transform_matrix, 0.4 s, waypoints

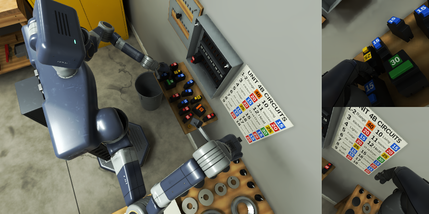R 399 -438 1338, 0 0 -100, 100 0 0, 96, tips 15 -12 123, 24 105 124, 6 106 125, -10 40 66, -21 39 60. L 500 157 900, 0 0 -100, -100 0 0, 72, tips 15 -2 124, 24 -88 125, 6 -89 125, -10 -40 66, -21 -39 60. Base. Camera 141 -443 1989, 20 34 -92, 90 -44 3
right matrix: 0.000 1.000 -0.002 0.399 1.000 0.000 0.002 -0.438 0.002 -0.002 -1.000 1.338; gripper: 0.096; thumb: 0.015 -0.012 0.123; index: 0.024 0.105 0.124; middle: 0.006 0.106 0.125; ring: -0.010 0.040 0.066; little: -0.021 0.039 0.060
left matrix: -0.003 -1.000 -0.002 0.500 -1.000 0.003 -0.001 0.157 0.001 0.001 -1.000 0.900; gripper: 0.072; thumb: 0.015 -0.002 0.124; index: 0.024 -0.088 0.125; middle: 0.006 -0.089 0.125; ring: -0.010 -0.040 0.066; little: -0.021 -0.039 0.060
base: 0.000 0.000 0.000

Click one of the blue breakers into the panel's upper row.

right matrix: 0.000 1.000 -0.001 0.399 1.000 0.000 0.001 -0.439 0.001 -0.001 -1.000 1.337; index: 0.023 0.106 0.124; little: -0.021 0.039 0.059
left matrix: -0.002 -1.000 -0.002 0.500 -1.000 0.002 -0.001 0.157 0.002 0.002 -1.000 0.900; gripper: 0.053; thumb: 0.021 -0.068 0.102; index: 0.021 -0.054 0.119; middle: 0.005 -0.056 0.116; ring: -0.010 -0.040 0.061; little: -0.020 -0.039 0.056
